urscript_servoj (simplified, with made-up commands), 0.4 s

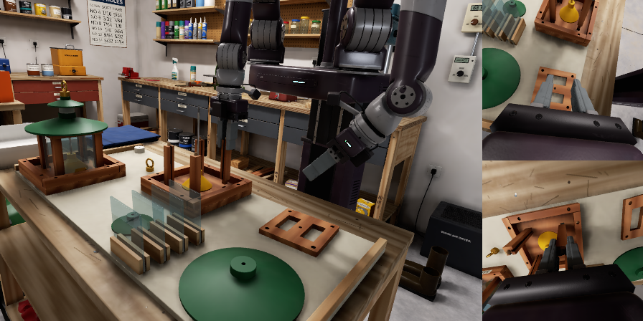R joints -36 37 29 99 0 15 23, 352 23 958, 0 0 -100, -22 98 0, 19. L joints 51 24 61 85 51 46 11, 302 289 962, 22 -61 -76, -94 -34 0, 36. Torso joints 849. Base. Camera 810 690 1175, -58 -75 -31, -80 59 7
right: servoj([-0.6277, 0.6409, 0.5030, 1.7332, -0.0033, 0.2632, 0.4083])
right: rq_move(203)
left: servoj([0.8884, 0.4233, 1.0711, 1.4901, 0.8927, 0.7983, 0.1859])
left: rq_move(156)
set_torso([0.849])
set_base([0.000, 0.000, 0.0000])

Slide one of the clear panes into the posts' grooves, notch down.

right: servoj([-0.6274, 0.6524, 0.5075, 1.7266, -0.0025, 0.2519, 0.4105])
right: rq_move(254)
set_base([0.000, 0.000, -0.0002])
